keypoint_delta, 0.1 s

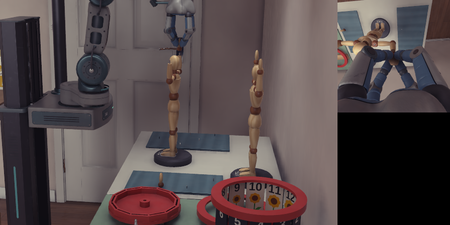R 42 218 1820, 0 100 0, 82 0 57, 12, tips 0 -15 156, 15 0 157, 0 16 157, -15 0 157. Base. Camera 631, 0 25 97, 100 -1 0

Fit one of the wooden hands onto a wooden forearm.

R501501500510500506490500493t500506497i490500494m500489494r510500494 B500500500
